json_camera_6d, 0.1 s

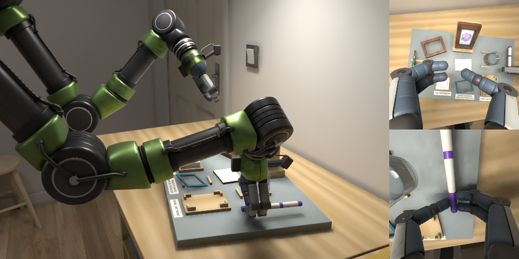R 124 180 812, 2 95 30, 19 29 -94, 8, tips 0 -14 128, 12 11 130, -12 11 130. L 58 -81 1012, 51 79 34, 18 29 -94, 22, tips 0 20 129, 12 -18 131, -12 -18 131. Base. Camera 1310, -2 -95 -30
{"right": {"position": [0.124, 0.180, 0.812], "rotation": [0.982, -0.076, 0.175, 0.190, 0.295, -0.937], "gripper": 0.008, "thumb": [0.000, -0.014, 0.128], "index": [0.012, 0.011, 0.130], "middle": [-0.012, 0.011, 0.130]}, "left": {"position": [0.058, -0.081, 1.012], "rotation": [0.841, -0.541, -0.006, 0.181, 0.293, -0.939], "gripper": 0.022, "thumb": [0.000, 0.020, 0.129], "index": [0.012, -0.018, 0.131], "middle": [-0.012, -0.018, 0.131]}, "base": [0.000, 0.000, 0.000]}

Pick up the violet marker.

{"right": {"position": [0.124, 0.166, 0.808], "rotation": [0.982, -0.075, 0.175, 0.190, 0.294, -0.937], "gripper": 0.000, "thumb": [0.000, -0.012, 0.127], "index": [0.012, 0.010, 0.130], "middle": [-0.012, 0.009, 0.129]}, "left": {"position": [0.058, -0.081, 1.012], "rotation": [0.842, -0.540, -0.006, 0.181, 0.293, -0.939], "gripper": 0.022, "thumb": [0.000, 0.021, 0.129], "index": [0.012, -0.019, 0.131], "middle": [-0.012, -0.019, 0.131]}, "base": [0.000, 0.000, 0.000]}
